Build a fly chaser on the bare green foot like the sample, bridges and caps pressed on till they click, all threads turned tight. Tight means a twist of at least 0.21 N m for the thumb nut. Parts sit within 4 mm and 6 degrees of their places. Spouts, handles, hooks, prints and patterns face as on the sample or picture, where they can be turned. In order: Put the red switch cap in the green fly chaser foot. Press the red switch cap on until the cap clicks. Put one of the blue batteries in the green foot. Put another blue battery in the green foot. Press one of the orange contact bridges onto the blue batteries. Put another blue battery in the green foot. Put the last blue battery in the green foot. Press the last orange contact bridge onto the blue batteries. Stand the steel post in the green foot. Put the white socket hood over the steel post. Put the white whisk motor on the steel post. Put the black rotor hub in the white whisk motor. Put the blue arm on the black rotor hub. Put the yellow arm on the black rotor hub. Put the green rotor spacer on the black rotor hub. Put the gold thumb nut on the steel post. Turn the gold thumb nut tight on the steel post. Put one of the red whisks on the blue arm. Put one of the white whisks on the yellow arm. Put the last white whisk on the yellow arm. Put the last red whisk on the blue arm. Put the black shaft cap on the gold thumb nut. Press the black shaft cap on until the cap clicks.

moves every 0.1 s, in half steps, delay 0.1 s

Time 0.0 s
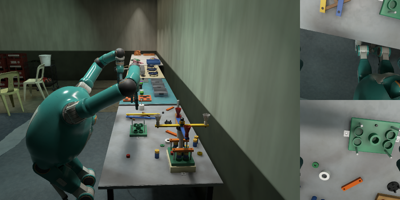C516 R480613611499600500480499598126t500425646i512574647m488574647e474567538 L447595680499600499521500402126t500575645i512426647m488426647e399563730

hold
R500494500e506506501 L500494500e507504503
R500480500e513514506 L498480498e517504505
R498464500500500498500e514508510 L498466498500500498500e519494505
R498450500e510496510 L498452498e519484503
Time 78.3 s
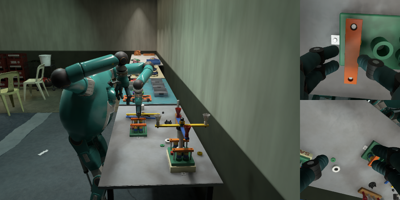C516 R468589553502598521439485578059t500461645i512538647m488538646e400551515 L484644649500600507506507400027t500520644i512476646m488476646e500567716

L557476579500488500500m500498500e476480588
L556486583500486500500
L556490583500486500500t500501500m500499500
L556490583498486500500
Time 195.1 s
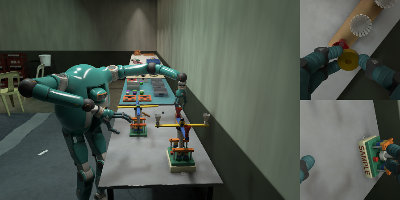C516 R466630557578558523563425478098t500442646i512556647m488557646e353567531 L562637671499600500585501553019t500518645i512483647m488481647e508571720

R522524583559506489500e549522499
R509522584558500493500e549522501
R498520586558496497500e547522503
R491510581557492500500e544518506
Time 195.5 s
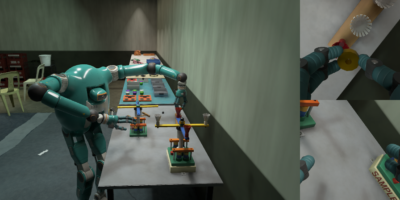C516 R472636575583538541555438445098t500442646i512556647m488557646e364573531 L562638671499600500585501553019t500518645i512483647m488481647e508571720

R482510579556488504500e542516506
R475510572552486507500e538518507
R473504564546486508500e534514506
R470502556541486511500e530510507
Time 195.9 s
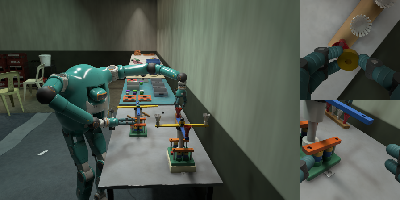C516 R468638593579518559561466429098t500442646i512556647m488557646e373577532 L562637671499600500585501553019t500518645i512483647m488481647e508571720

R470500548537486511500e525510505
R473496540532486508500e521508506
R475500531526488507500e520508507
R482498522520490507500
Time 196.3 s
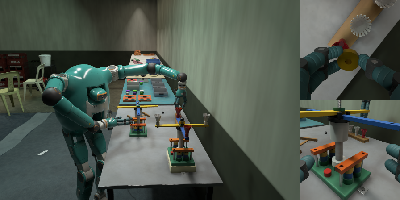C516 R461637604571506570570491429098t500442646i512556647m488557646e378579533 L562637671499600500585501553019t500518645i512483647m488481647e508571720

R486500515513492504500
R493500507
R498500502
R500500500500500500500
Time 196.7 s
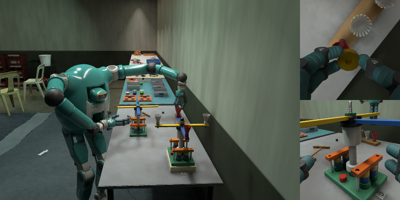C516 R458637608567500574574501433098t500442646i512556647m488557646e380580534 L562637671499600500585501553019t500518645i512483647m488481647e508571720

hold
hold
R505500505t500506500i500496500m500495500 L498482500
R512500512 L493462497
R520500521i500496500m500495500 L477440486500504500500
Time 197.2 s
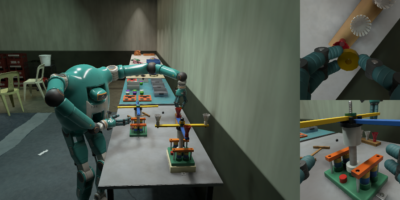C516 R459637608567500574574501433093t500444646i512555647m488555646e381580534 L562635671499600500585501553019t500518645i512483647m488481647e507571720

R530500529i500495500m500495500 L455428476500506500500
R539500537t500501500i500495500m500495500e539514515 L435430467500508500500
R545500547t500501500i500495500m500495500e546516520 L419444460500512500500
R546500550t500503500i500495500m500495500 L410458456500512502500
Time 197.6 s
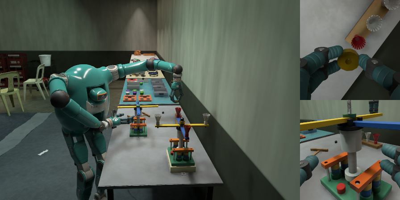C516 R466637616567500574574501433085t500448646i512550647m488549646e387583536 L551621665499600501587500549019t500518645i512483647m488481647e506564724

R546498548t500504500i500495500m500495500 L408464454498510502500
R543500545t500504500i500495500m500495500 L406472452498512502500
R540500541t500504500i500495500m500495500 L406476452500512500500
R531500535t500503500i500495500m500495500e532510520 L406476452500512500500
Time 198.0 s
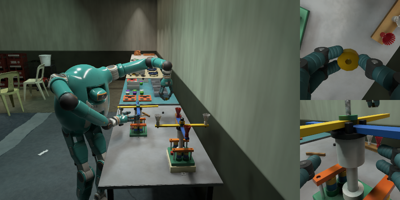C516 R476637626567500574574500433075t500451646i512544647m488544646e396588541 L530613655499600500591500540019t500518645i512483647m488481647e505560725

R523500524t500503500i500495500m500495500 L406476452500512502500e502482475
R515500516t500504500i500495500m500495500 L403476451498512502500e502480467
R510500510t500504500i500495500m500495500 L403476451498510502500t500485494m500514495
R505502505t500505500i500495500m500495500 L404480453500510502500
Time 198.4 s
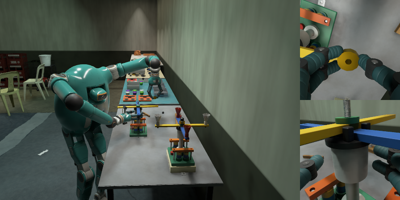C516 R481637631567500574574501433066t500455646i512539647m488538646e402590545 L509608645500600500595500532019t500518645i512483647m488481647e505556720

Rt500505500i500495500m500495500 L406480452500512502500
Rt500505500i500495500m500495500 L406486452500510500500
Rt500505500i500495500m500495500 L410492456500508500500
Rt500505500i500495500m500495500 L435504467498506502500
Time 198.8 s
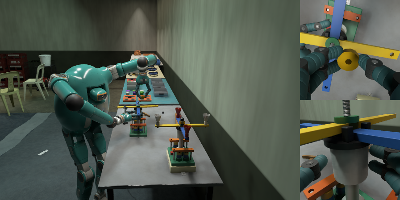C516 R482637631567500574574501433055t500461646i512533647m488533646e402590546 L488605635500600501597500525019t500518645i512483647m488481646e505553708

Rt500505500i500495500m500495500 L462514481
Rt500505500i500495500m500500501 L484512493
Rt500505500i500500499m500501500
Rt500505500i500501500
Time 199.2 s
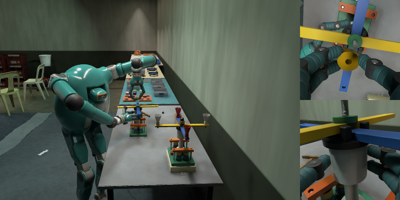C516 R482637631567500574574501433046t500466646i512529647m488530647e402590546 L481607631499600501597501523019t500518645i512483647m488481646e506553701

Rt500502499i500497499m500497499
Rt500506499i500491499m500492499
Rt500511497i500487497m500488498 L503504506
Rt500513497i500487497 L506506509
Rt500514497m500490498 L508506513498500500500
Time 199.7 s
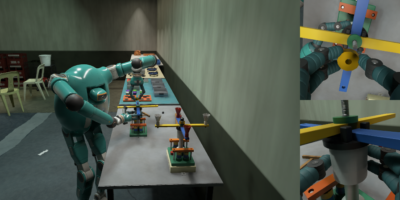C516 R482637631567500574574501433043t500468645i512528646m488528647e402590546 L481607632499600500597501523019t500518645i512483647m488481646e506554703

L508506511
L506508509
L503510506
L500518502
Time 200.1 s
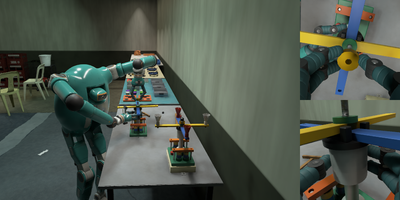C516 R482637631567500574574500433042t500469645i512528646m488528647e402590546 L483608634499600499597501523019t500518645i512483647m488481646e506555705

L500524500e501502504
L500518500e500500502
hold
hold
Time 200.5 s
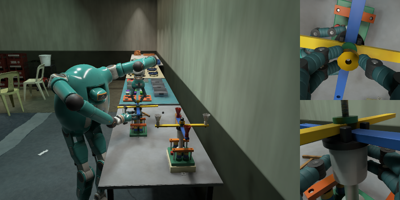C516 R482637631567500574574500433042t500469645i512528646m488528647e402590546 L483612634499600499597501523019t500518645i512483647m488481646e506555706

hold
hold
hold
L500508500498484500500
L498516500496468501500t500486495i500511496m500513496
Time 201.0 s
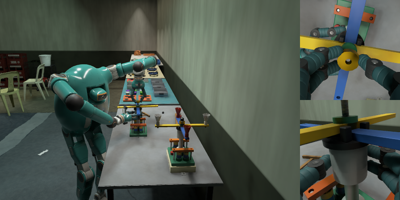C516 R482637631567500574574500433042t500469645i512528646m488528647e402590546 L483613634499600499597501525019t500518645i512483647m488481646e506556706

L498518500498464500500t500487495m500512496
L498516500500474500500
L500510500500526500500
L500504500500580500500t500488495i500510496
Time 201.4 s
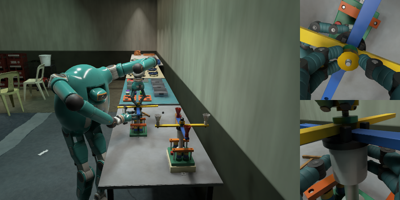C516 R482637631567500574574500433042t500469645i512528646m488528647e402590546 L483616634499600498590502544019t500518645i512483646m488481646e506556706

L502504500502606500500
L502504500502612498500
L500504498502612498500e503510493
L500504498502612498500
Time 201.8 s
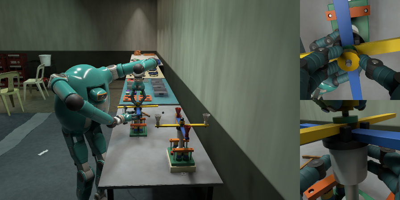C516 R482637631567500574574500433042t500469645i512528646m488528647e402590546 L483616634498600499597501477020t500519645i512483646m488481646e507559706

L500504500502614500500
L500504500500614500500
L500504500500614498500
L498504500500612498500e501508494
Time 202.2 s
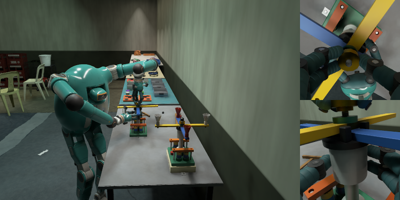C516 R482637631567500574574500433042t500469645i512528646m488528647e402590546 L483616634499600500548501412020t500519645i512483646m488481646e508562704

L498504500502612498500
L498502500500612498500
L498502500500614498500
L498504500500614498500t500487496i500509498m500510497
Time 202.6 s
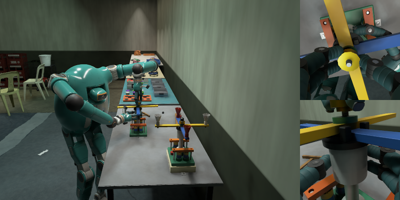C516 R482637631567500574574500433042t500469645i512528646m488528647e402590546 L482616633500600500468500405020t500519645i512483646m488481646e508564703

L498502500502612500500
L498502502502612500500e502508500
L500504502500612500500
L500502502500612500500
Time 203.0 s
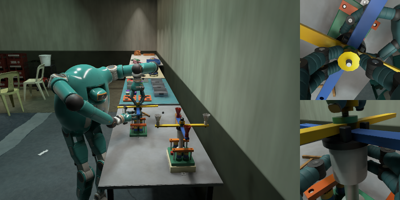C516 R482637631567500574574500433042t500469645i512528646m488528647e402590546 L482616633501600500408501460020t500519645i512483647m488481646e509566703

L500502502500614498500
L500504502500614498500
L500502502500612500500e500508502
L500502502502610500500
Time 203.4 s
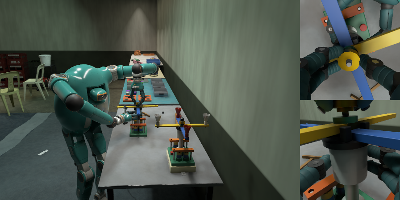C516 R482637631567500574574500433042t500469645i512528646m488528647e402590545 L482616634501600499409501542020t500519645i512483647m488481646e509569703

L502502502502610500500
L502502502500610500500
L502502502500612498500
L502502502500604498500
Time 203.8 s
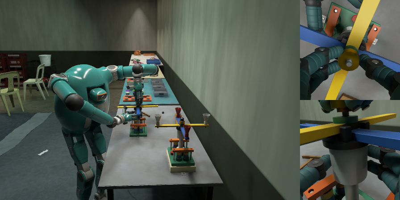C516 R482637631567500574574501433042t500469645i512528646m488528647e402590546 L482616634499600499469501595020t500519645i512483647m488481646e509572703

L500502500502564500500
L500502500502524500500
L500502500500504500500
hold
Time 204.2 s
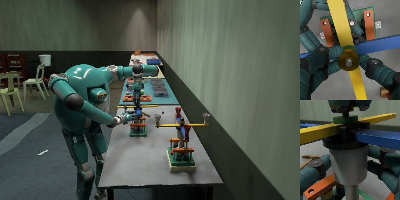C516 R482637631567500574574501433042t500469645i512528646m488528647e402590546 L482616634500600500519500598020t500519645i512483647m488481646e509573702

Lt500490496i500507497m500508497
Lt500497499i500503499m500503499
L500502500500490500500t500501500i500499500m500499500e498492502
L500502500500452500500t500502500i500498500m500498500
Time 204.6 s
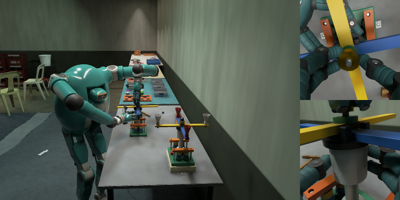C516 R482637631567500574574501433042t500469645i512528646m488528647e402590546 L482616634500600499519501598021t500519645i512483647m488480646e509573703

L500502500500412502500t500503500i500497500m500497500
L500502500500394502500t500504500i500496500m500496500
L500500500500390500500m500497500
L498500500500392500500i500498500m500499500e498484502
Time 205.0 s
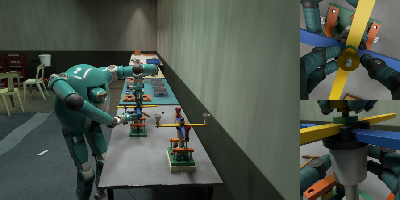C516 R482637631567500574574501433042t500469645i512528646m488528647e402590546 L482616634500600499456500590028t500523646i512479647m488477646e509572703

L498500500500392502500i500498500
L498498498498390502500
L500500498498390500500
L500500498500390500500e500488500
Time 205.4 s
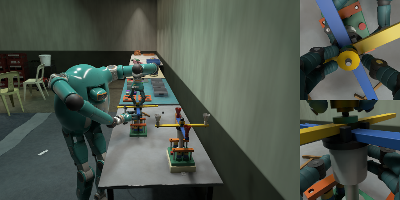C516 R482637631567500574574500433042t500469645i512528646m488528647e402590546 L482616634500600499404500529031t500524646i512477647m488476646e509569703

L500500500500390502500
L502500500500390502500
L502500500500392502500e498486502
L500500498500390502500
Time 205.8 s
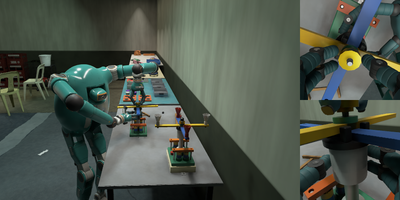C516 R482637631567500574574500433042t500469645i512528646m488528647e402590546 L482616634500600500414500449031t500524646i512477647m488476646e509567704

L500500498498390500500
L500500500500392500500
L502500500500390500500e496484503
L502500500500390502500
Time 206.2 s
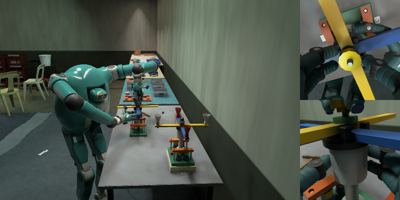C516 R482637631567500574574500433042t500469645i512528646m488528647e402590545 L482616634500600500479500402031t500524646i512477647m488476646e508565704

L500500502498392502500
L500502502500392502500
L500500500500390500500
L500500500500390500500e498484500
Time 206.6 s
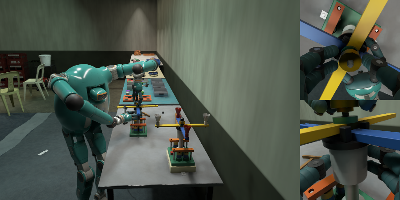C516 R482637631567500574574500433042t500469645i512528646m488528647e402590546 L483616634500600500558500418031t500525646i512477647m488476646e508562704

L500500502500390502500
L500500502500390502500
L502498500500392500500
L500500500500392500500e496484503
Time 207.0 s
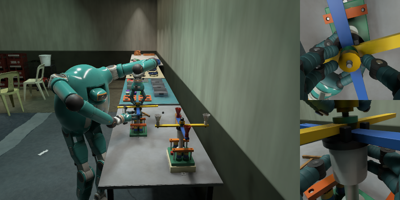C516 R482637631567500574574500433042t500469645i512528646m488528647e402590545 L483616634500600500600500497031t500525646i512477647m488476646e507559705

L500500502498390500500
L498500502498390502500
L498500500500398502500
L500500500500436500500
